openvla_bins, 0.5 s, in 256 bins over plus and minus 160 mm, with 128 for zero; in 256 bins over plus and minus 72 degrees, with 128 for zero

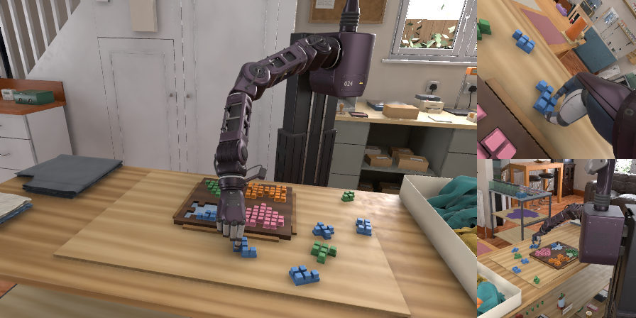R -4 188 650, -4 93 36, 5 36 -93, 16, tips 12 18 104, 12 57 105, 5 37 58, -8 33 51, -17 33 47. Base. Camera 444, 3 -93 -36

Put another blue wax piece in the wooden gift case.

120 98 130 135 148 135 3 128 128 128 128 127 128 128 128 127 128 128 127 127 128 126 128 128 128
